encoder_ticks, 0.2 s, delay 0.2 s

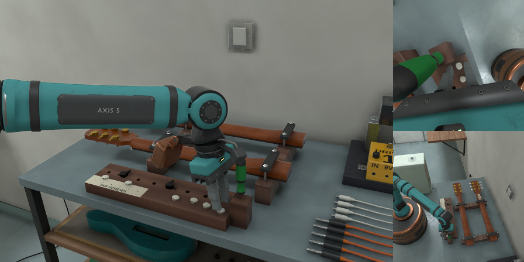R joints 48 17 83 -8 74 -123, 563 -611 62, -4 -17 -98, -97 23 0, 26. Base. Camera -72 -845 555, 83 37 -42, 39 -92 -4
2598,2240,2993,1952,2891,646,26,0,0,2048

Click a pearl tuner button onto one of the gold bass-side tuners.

2598,2242,3010,1952,2872,648,26,0,0,2048
